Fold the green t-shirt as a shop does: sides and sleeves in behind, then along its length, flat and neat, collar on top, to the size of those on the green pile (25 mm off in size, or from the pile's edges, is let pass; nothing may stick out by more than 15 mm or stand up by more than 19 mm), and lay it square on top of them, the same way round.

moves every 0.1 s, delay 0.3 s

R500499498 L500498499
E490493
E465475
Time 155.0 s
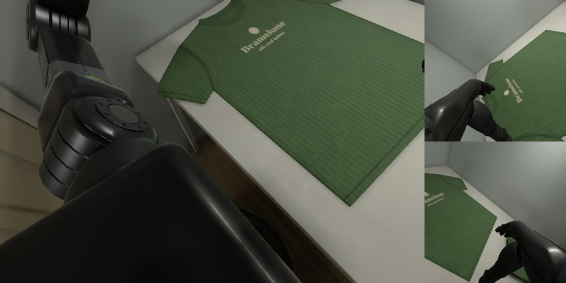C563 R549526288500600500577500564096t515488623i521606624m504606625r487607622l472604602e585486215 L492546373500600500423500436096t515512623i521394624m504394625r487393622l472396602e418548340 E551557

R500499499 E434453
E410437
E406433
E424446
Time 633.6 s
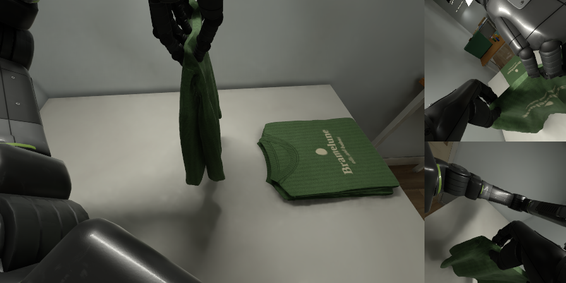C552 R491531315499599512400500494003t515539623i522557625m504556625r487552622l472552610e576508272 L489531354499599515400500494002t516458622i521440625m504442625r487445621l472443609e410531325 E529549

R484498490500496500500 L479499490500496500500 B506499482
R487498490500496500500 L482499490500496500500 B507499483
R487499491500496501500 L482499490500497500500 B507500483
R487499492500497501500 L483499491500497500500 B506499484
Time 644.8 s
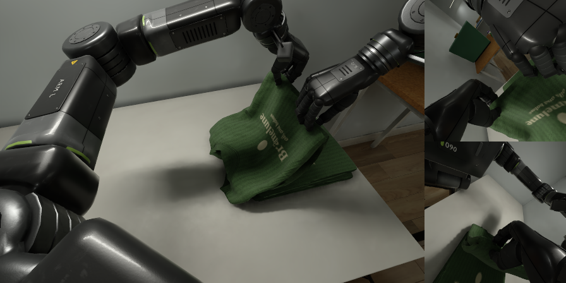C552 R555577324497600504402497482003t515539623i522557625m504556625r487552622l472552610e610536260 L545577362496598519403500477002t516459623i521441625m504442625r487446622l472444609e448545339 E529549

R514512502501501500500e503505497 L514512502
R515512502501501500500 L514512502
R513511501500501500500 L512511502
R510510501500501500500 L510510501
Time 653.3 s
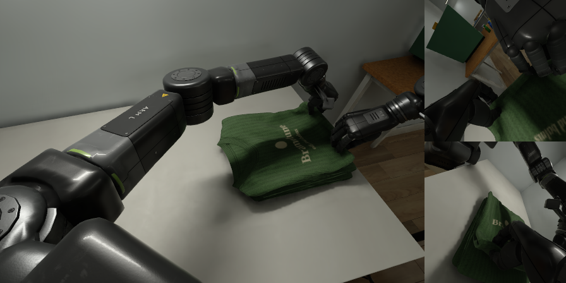C552 R592614334492599508401493492003t514539623i520557625m504556625r487552622l472552610e608557261 L583614372498598518403502477002t516459623i522441625m504443626r487447622l473446609e488562329 E529549

R503505500l500499500 L503504500
R501502499500501499500 L501501500
R500500499
L499499499
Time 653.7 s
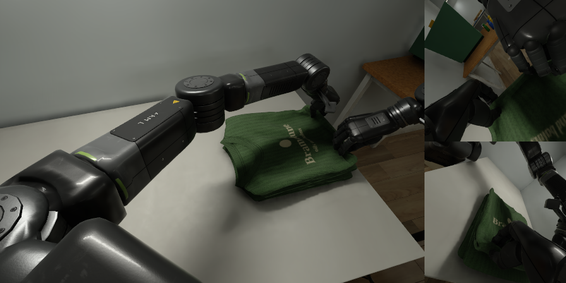C552 R594618335492599509401493493003t515539623i522556626m504556626r487552622l472552610e607559262 L586618373498598517403502477002t516459623i522441625m504442626r487447622l473446609e493564326 E529549

R499499499500500500500
hold
hold
hold
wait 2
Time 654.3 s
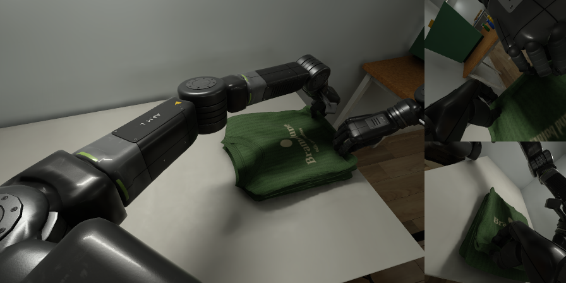C552 R595618335493599508400493494003t515539623i522556626m504556626r487552622l472551610e607560262 L586618373498598517403502477002t516459623i522441625m504442626r487447622l473446609e494564326 E529549

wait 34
R501499500 L500499500
R503498500500500499500 L502499500
R503498500 L503498500499499499500
R503498500501500498500m500491496 L502498500t502480491
R502499500t502511496i499495498m500499499r500505501l498508501 L501498500500500499500t501491496i499505497m500500498r500493501l499493501
R502499500t500489500i499513500m500514500r500515501l498520502 L501498499t499513501i499489500m500486500r500484501l498483502
R502499500500500499500t500474501i500525500m500519499r500527500l500529500 L501499499501500499500t499529502i499478500m500477500r500473500l500474500
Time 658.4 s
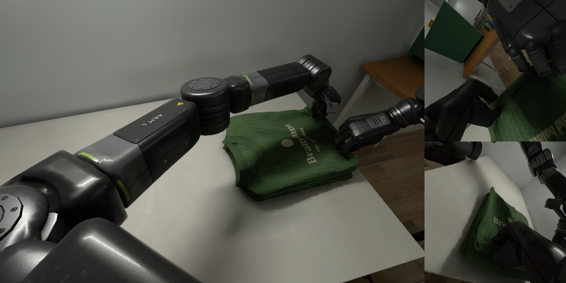C552 R596618335493599508400494494003t515539623i522556626m504556626r487552622l472551610e606559263 L587618373498599516403502476002t516459623i522441625m504442626r487447622l473446609e496563324 E529549

Rt500470501i500525500m500524499r501522499l501523499 Lt499533502i500476500m500480500r501480499l500479499
R500498499500500499500t500478501r501512499 L500499499500500499500t500523501i500485500m500486500l501487499
R500498499t500492500m500509500r500508499l502508498 L499498499500500498500t500509500r501493499l501492499
R500498499501500498500 L500498499t500501500r500496500
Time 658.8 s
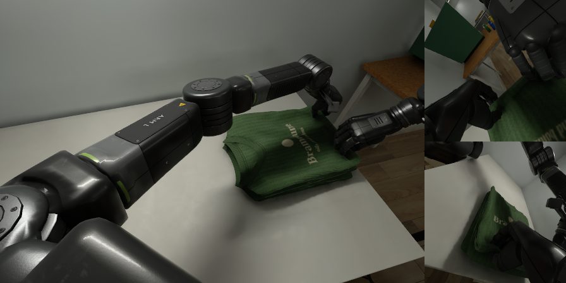C552 R597618335495599509400495494032t515524624i521573626m504571625r487571623l470574611e606559263 L588618373500599517403504476034t515475624i521426626m504426626r487427623l471426611e496564324 E529549

R499498499 L499498500i500501500
R500497499l500501500 L500497500500500499500
hold
R500497500500500499500 L499498499501500498500
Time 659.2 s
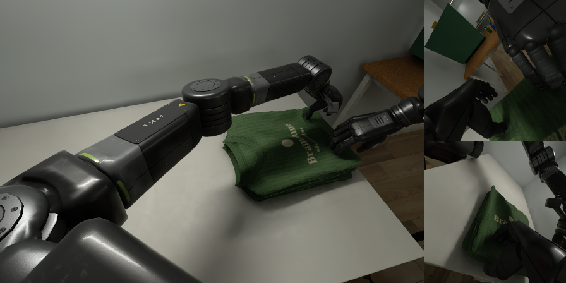C552 R598618335497599510400497493058t515510624i521583625m504583625r487583622l473585609e607559263 L589618374501599517403505476058t515490625i521416625m504417626r488417622l472415610e496564324 E529549

L499498499
L499498499
R499497499500500499500 L499497499500500499500
R500497499 L499497499
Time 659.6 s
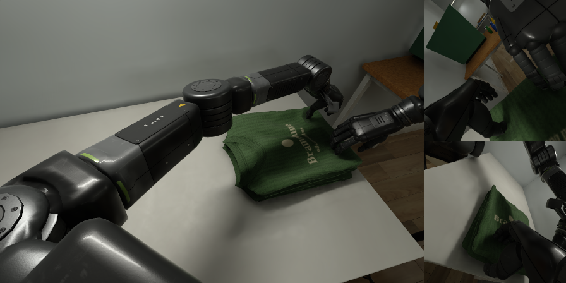C552 R598617336497599510400498493058t515511624i521583625m504583625r487583622l472586609e606558263 L589618374502598518403507477057t515489625i521417625m504417626r488417622l473414609e496564324 E529549

R500497499501500498500 L499497500500500499500
R500497499 L499497500500500498500
R500496499e500495501 L499497499
R500495499500501499500 L499496499501500498500
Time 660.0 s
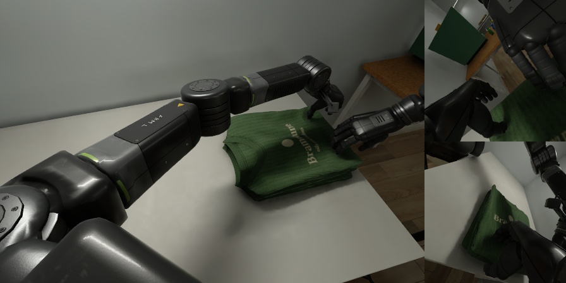C552 R599617336498600510400499493058t515511624i521583625m504583625r487583622l472586609e607558263 L589617374504598518403508477057t515489625i521417625m504417626r488417622l473414609e495564325 E529549

R499493500500500498500 L500493499
R499491500501500498500 L499490499501500498500
R499489499501500498500 L499489499e498494502
R500489499 L498489499500500498500e497494503
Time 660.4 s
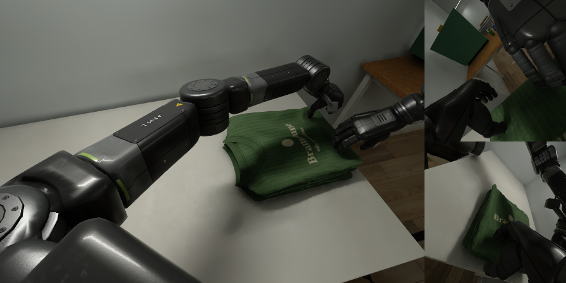C552 R599615336500599510400501494058t515511624i521583625m504583625r487583622l472586609e608555262 L590616374506598519403510477057t515489625i521417625m504417626r488417622l473414609e494564325 E529549

R500488499500500498500 L499489499500500498500
R498489499500502499500 L497490499
R496489498500505501500 L496490499500500500500
R494491497500506502500 L493490499
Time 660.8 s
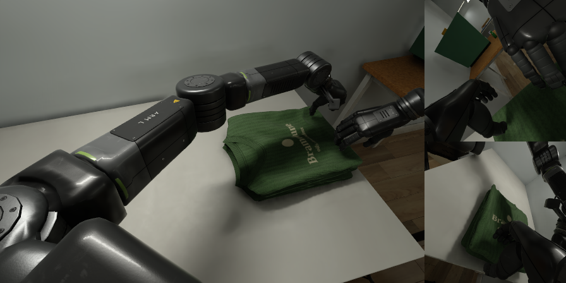C552 R600612336503599511400503494058t515511624i521583625m504583625r487583622l472586609e609553261 L590612374508598519404513477057t515489625i521417625m504417626r488417622l473414609e492562327 E529549

R491491496500506502500 L491490498499500501500
R488491495499506502500 L487490498
R486490495499506503500 L485490497499500501500
R484490494500506503500 L483491498
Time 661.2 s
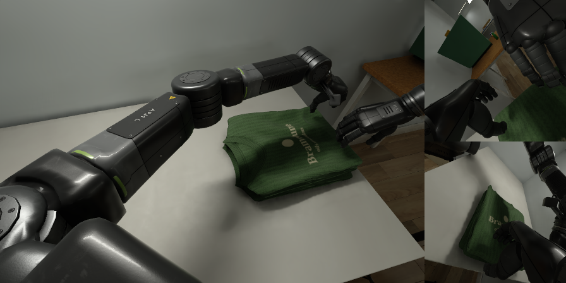C552 R598608335503599511400503500058t515511624i521583625m504583625r487583622l472586609e612552258 L589609374508598519404513477057t515489625i521417625m504417626r488417622l473414609e489561329 E529549

R482491493500506502500 L481491497499500501500
R480491492500506502500 L479491497
R478491492500507502500e508494490 L477490497
R476491491500507503500 L476490496499500501500
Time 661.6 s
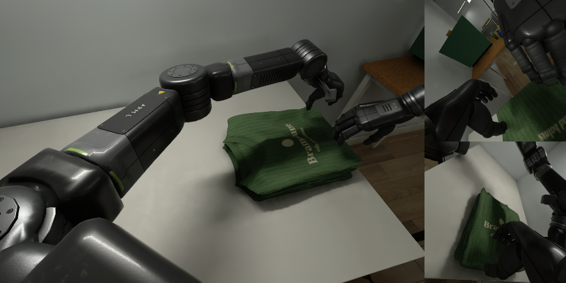C552 R593605333500599510400499509058t515511624i521583625m504583625r487583622l472586609e616551253 L583606373507598518403511476057t515489625i521417625m504417626r488417622l473414609e482560332 E529549

R477492491500506503500 L476491496
R484495493 L484494497
hold
hold
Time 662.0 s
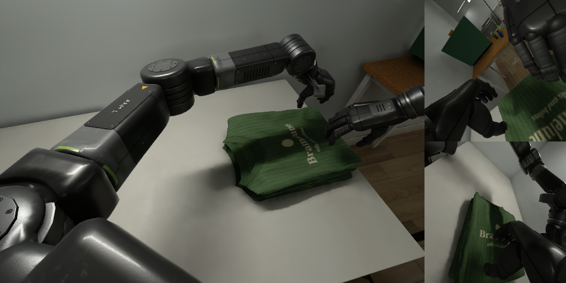C552 R584602330498599510402496518058t515511624i521583625m504583625r487583622l472586609e620549248 L574602372506598517403510476057t515489625i521417625m504417626r488417622l473414609e472558336 E529549

hold
hold
R497500498500499500500t500497500i500502500m500503500r500503500l500503500 L497500499t500503500i500497500m500497500r500497500l500497500
R495501497500497499500t500492500i500508500m500508500r500509500l500507499 L494501500499500501500t500508500i500492500m500492500r500491500l500494499
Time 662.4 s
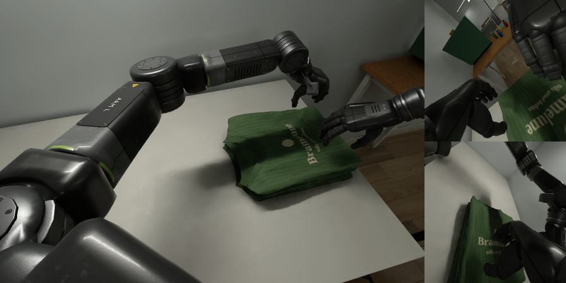C552 R582601329497599510402495520058t515511624i521583625m504583625r487583622l472586609e620549247 L572601372506598517403510476057t515489625i521417625m504417626r488417622l473414609e470558336 E529549

R493504496500495499500t500486500i500513500m500513500r500514500l500511497 L492503501t500514500i500486500m500487500r500486500l500491497
R492505495500493499500i500512500m500511500l500509497 L490504501498500501500m500489500r500488500l500491496e496499502
R490507493500491499500m500507500 L489507501498501502500i500493500
R489508492500489498500 L488508501498501502500
